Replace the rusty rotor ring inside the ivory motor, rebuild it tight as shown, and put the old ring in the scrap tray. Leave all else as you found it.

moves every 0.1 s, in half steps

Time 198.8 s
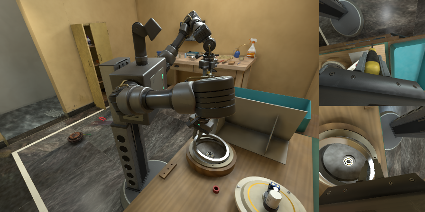C528 R541634407486598512425482564013e535542344 L576587496499600500589500545029e561501556

R502512498493500492500e510504510
R500512500492500490500e513500517
R500514500492500490500e513500517
R500514500492500490500e513500517
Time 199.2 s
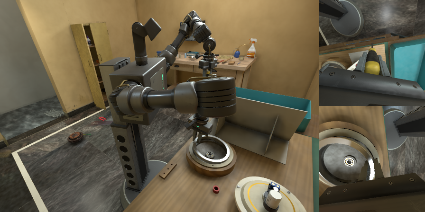C528 R542637407492599508424489564013e538543347 L576587496500600500589500545029e561501556

R500514500492498490500e514502520
R500512500493498492500e512502519
R500506500495500495500e508498510
R500504500498500498513e503498505
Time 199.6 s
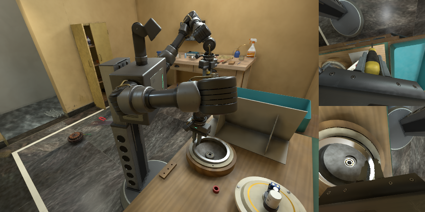C528 R542640407497600503423495564013e540544350 L576587496500600500589500545029e561501556

R500502500500500500500
hold
hold
hold
hold
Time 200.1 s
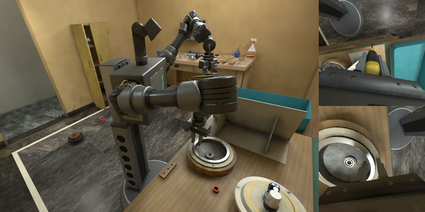C528 R542640407497600503424495564026e540544350 L576587496500600500589500545029e561501556

R503462497498500498500
R511428488
R536416467497500497500
R561430448497500497500
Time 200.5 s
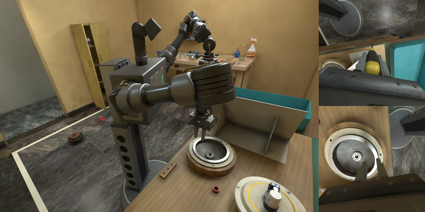C528 R546628403498600502423498564026e536536348 L575587496500600500589500545029e561501556

R571450440497500497500e463466471
R563468448497500497500e476478480
R538486469e490490492
Re495496497
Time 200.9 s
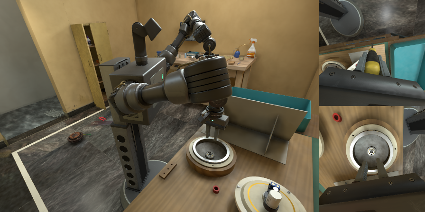C528 R556622394500600500423500564026e530531344 L576587496500600500589500545029e561501556

hold
R498500500
hold
hold
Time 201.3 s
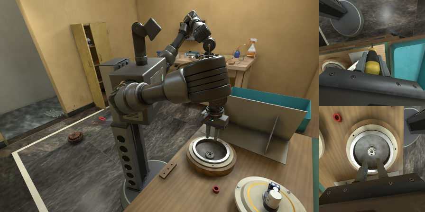C528 R556622394500600500423500564026e530531344 L576587496500600500589500545029e561501556

R515492469500500498512
R531482435
R542474403e454484459
R547472390e454470469
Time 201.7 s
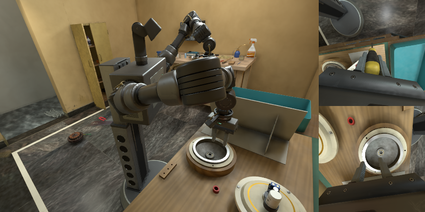C528 R562619381501600500423500564038e525530338 L576587496500600500589500545029e561501556

R550470386500500500500e459474474
R550470388e469486481
R550472388e479494485
R550472386498498500500e489494493
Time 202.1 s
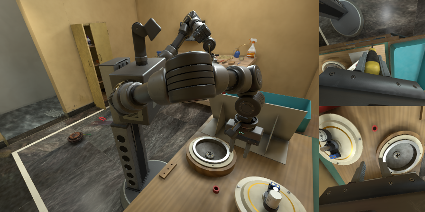C528 R572613359500600501423500564038e518526334 L576587496500600500589500545029e561501556

R552474385e500496502
R552480385e510502508
R552490387
R549504392
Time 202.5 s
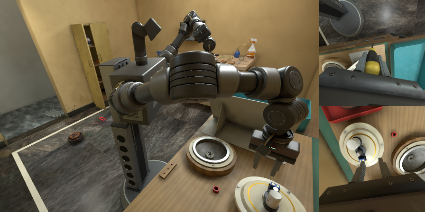C528 R582610336500600501423500563038e520527335 L575587496500600500589500545029e561501556

R536532422
R520560457
R507566485
R503552497
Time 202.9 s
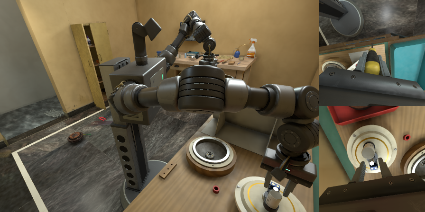C528 R585620327500600500423500563038e525534336 L576587496500600500589500545029e561501556

R502530502
R499512504500500500462
hold
hold
